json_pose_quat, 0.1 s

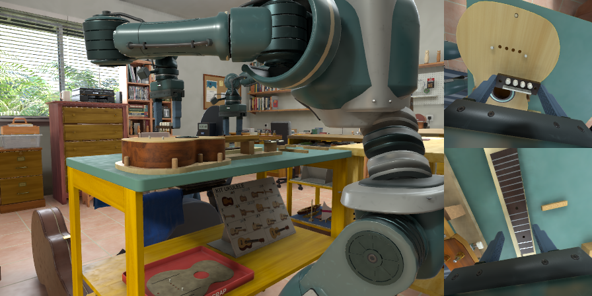R 573 -184 911, 0 1 -100, 100 -2 0, 60. L 469 187 958, 1 -1 -100, 100 -1 1, 85. Base. Camera -274 669 962, 73 -68 -8, -68 -73 0
{"right": {"position": [0.573, -0.184, 0.911], "rotation": [0.004, -0.715, -0.700, -0.002], "gripper": 0.060}, "left": {"position": [0.469, 0.187, 0.958], "rotation": [0.004, 0.712, 0.702, 0.000], "gripper": 0.085}, "base": [0.000, 0.000, 0.000]}

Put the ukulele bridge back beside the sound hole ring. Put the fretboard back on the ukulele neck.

{"right": {"position": [0.577, -0.183, 0.901], "rotation": [0.003, -0.715, -0.699, -0.003]}, "left": {"position": [0.449, 0.222, 0.958], "rotation": [0.001, 0.712, 0.702, -0.002], "gripper": 0.079}}
